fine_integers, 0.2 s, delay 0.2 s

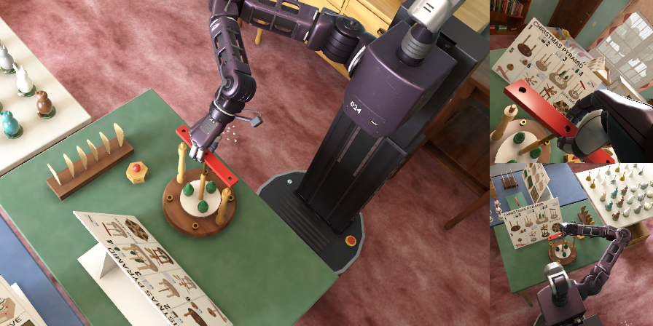R 487 -199 291, 1 2 -100, 100 1 1, 22, tips 13 21 104, 19 56 105, 5 56 105, -8 36 46, -18 35 42. Base. Camera 925 205 1284, -43 -28 -86, -72 68 14
48682,-19922,29102,-22067,-22262,-250,2247,1286,2077,10427,1922,5578,10545,529,5589,10518,-823,3621,4649,-1842,3538,4222,0,0,0

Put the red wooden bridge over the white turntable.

48800,-19850,25843,-22064,-22265,-249,790,1474,4358,9640,1778,4253,10142,483,4577,10116,-829,3634,4625,-1816,3541,4223,6,-12,0
